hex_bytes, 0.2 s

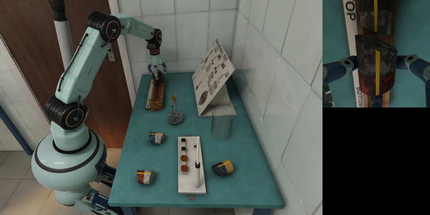R -81 625 1122, -1 100 0, 83 0 -55, 42, tips 0 -33 146, 29 18 147, -16 11 143. Base. Camera 1545, -6 61 79, 100 9 0

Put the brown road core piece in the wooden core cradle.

7FE7ED895800800800CF68008008008037F17F67F3806802800800800
